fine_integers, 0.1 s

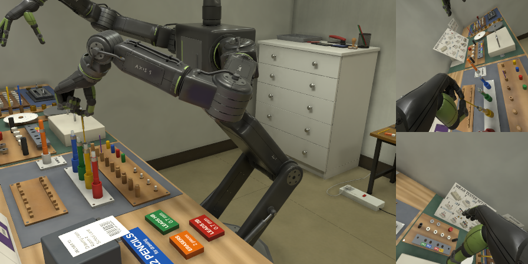R 606 -232 356, 0 0 -100, 100 0 0, 96, tips 15 -12 123, 21 106 124, 4 106 125, -13 107 122, -28 104 102. L 510 195 207, 4 -6 -100, -62 78 -7, 0, tips 18 -36 106, 19 -50 108, 7 -43 70, -9 -40 63, -21 -39 56. Base. Camera 629 1128 505, -41 -84 -36, -90 44 0
60577,-23199,35566,-22204,-22213,33,9600,1494,-1202,12307,2112,10563,12425,394,10632,12533,-1255,10667,12163,-2815,10435,10223,51036,19454,20702,-10231,29456,-1081,0,1762,-3569,10630,1926,-5038,10782,650,-4322,7039,-944,-4013,6276,-2122,-3934,5649,0,0,0

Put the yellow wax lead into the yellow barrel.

60598,-23178,35552,-22206,-22218,34,9600,1492,-1200,12307,2112,10562,12425,393,10631,12533,-1256,10666,12164,-2816,10434,10224,50992,19505,20387,-10236,29454,-1077,47,1805,-3776,10552,2011,-4848,10702,636,-4322,7114,-950,-4025,6268,-2103,-3931,5635,0,-9,1
